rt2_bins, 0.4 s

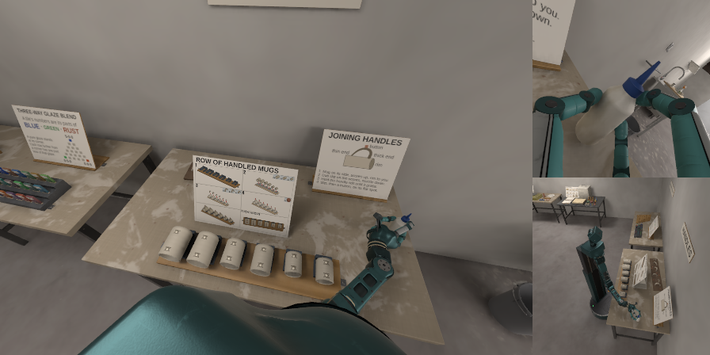R 703 -105 95, 94 -34 -6, -32 -93 18, 45, tips 0 -36 152, 24 14 152, -25 14 151. Base. Head 42 48. Camera 89 53 766, 50 45 -74, 67 -74 0

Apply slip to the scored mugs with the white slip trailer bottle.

0 128 127 126 127 128 127 203 128 128 128 128 128 128 128 128 128 128 128 128 128 128
